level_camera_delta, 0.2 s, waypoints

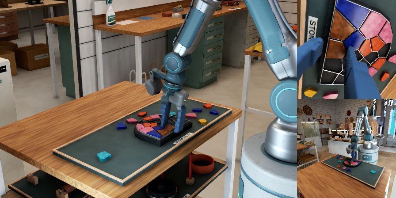R 59 581 1279, -15 98 13, -77 -20 61, 47. Base. Camera 1516, 0 35 93, 100 1 0

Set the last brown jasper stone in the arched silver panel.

R500500500500500500496 B500500500
